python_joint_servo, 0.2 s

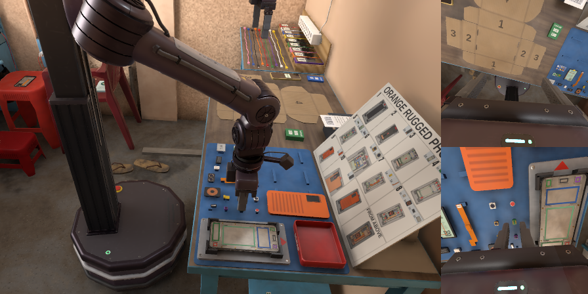R joints 70 83 -101 93 -59 -4 110, 370 -488 39, 0 0 -100, -20 -98 0, 20. L joints 118 9 -111 82 -78 30 161, 512 17 314, 0 0 -100, 0 -100 0, 110. Torso joints 797. Base. Camera 199 -1003 607, 16 78 -60, 99 -16 6
right.servo_j([1.217, 1.447, -1.758, 1.621, -1.029, -0.071, 1.926])
right.gripper.move(0.020)
left.servo_j([2.064, 0.163, -1.933, 1.433, -1.369, 0.517, 2.805])
left.gripper.move(0.110)
torso.move(0.797)
base.move(0.000, 0.000, 0.000)

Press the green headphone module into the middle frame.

right.servo_j([1.237, 1.438, -1.804, 1.613, -1.004, -0.066, 1.929])
left.servo_j([2.064, 0.164, -1.932, 1.435, -1.369, 0.516, 2.806])
